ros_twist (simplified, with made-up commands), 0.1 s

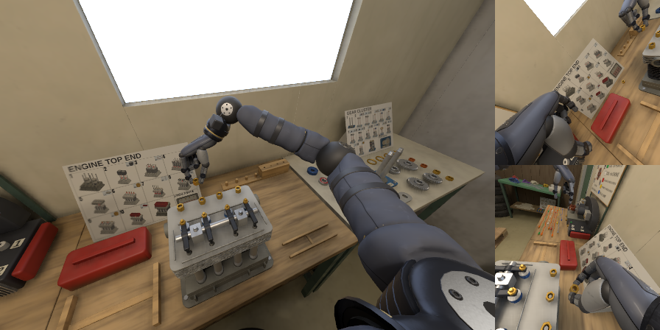R 517 -32 285, -34 15 -93, 40 92 0, 5, tips 16 33 125, 16 60 126, 7 45 62, -10 43 56, -22 42 51. L 470 371 351, -1 0 -100, -91 42 1, 43, tips 15 -7 125, 15 -87 126, 6 -43 74, -10 -40 66, -21 -39 60. Base. Head -23 39. Camera 129 -34 626, 72 -31 -63, -39 -92 0

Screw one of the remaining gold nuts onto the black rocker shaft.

right_twist: {linear: {x: -0.135, y: 0.043, z: 0.069}, angular: {x: 0.01, y: 0.02, z: 0.72}}
right_gripper: {position: 0.000}
right_thumb: {thumb_x: 0.000, thumb_y: 0.000, thumb_z: 0.000}
right_index: {index_x: 0.000, index_y: 0.000, index_z: 0.000}
right_middle: {middle_x: 0.000, middle_y: 0.000, middle_z: 0.000}
right_ring: {ring_x: 0.000, ring_y: 0.000, ring_z: 0.000}
right_little: {little_x: 0.000, little_y: 0.000, little_z: 0.000}
left_twist: {linear: {x: 0.000, y: 0.000, z: 0.000}, angular: {x: 0.00, y: 0.00, z: 0.00}}
left_gripper: {position: 0.042}
left_thumb: {thumb_x: 0.000, thumb_y: 0.000, thumb_z: 0.000}
left_index: {index_x: 0.000, index_y: 0.000, index_z: 0.000}
left_middle: {middle_x: 0.000, middle_y: 0.000, middle_z: 0.000}
left_ring: {ring_x: 0.000, ring_y: 0.000, ring_z: 0.000}
left_little: {little_x: 0.000, little_y: 0.000, little_z: 0.000}
cmd_vel: {linear: {x: 0.000, y: 0.000}, angular: {z: 0.00}}
head: {pan: 0.00, tilt: 0.00}
